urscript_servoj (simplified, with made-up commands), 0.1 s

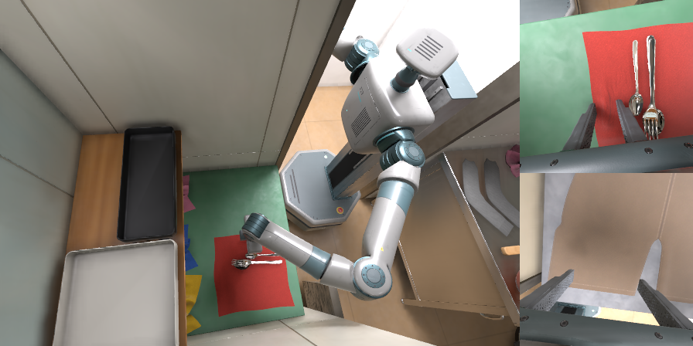R joints 93 51 -83 124 97 -97 74, 492 -240 930, 0 0 -100, 0 -100 0, 128. L joints 96 59 -107 99 91 -78 -140, 596 403 813, 0 0 -100, 0 100 0, 40. Torso joints 612. Base. Camera 697 551 1850, -16 -38 -91, -98 14 12
right: servoj([1.6254, 0.8881, -1.4497, 2.1692, 1.6907, -1.6862, 1.2903])
right: rq_move(0)
left: servoj([1.6706, 1.0232, -1.8593, 1.7309, 1.5857, -1.3606, -2.4418])
left: rq_move(175)
set_torso([0.612])
set_base([0.000, 0.000, 0.0000])

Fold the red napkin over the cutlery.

right: servoj([1.6256, 0.8871, -1.4497, 2.1676, 1.6911, -1.6867, 1.2897])
left: servoj([1.6673, 1.0216, -1.8622, 1.7328, 1.5803, -1.3582, -2.4370])
